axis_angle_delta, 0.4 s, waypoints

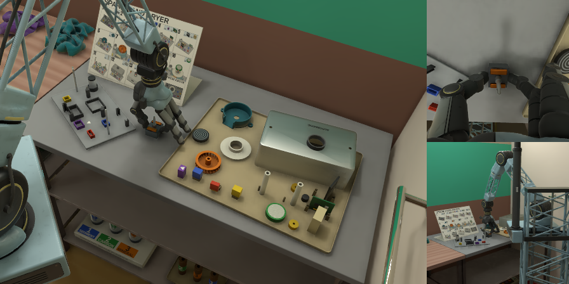R 531 353 883, 2 -3 -100, 68 -73 3, 36, tips 0 -30 176, 30 105 172, 0 29 178, -30 108 169. Base. Camera 196 -561 1823, 37 59 -72, 89 -44 9

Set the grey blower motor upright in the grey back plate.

position: 0.0 0.0 2.4; gripper: 2.1; thumb: 0.0 1.5 -0.4; index: 0.0 0.3 -0.3; middle: 0.0 -2.2 -0.7; ring: 0.0 -1.0 0.6
base: 0.0 0.0 0.0
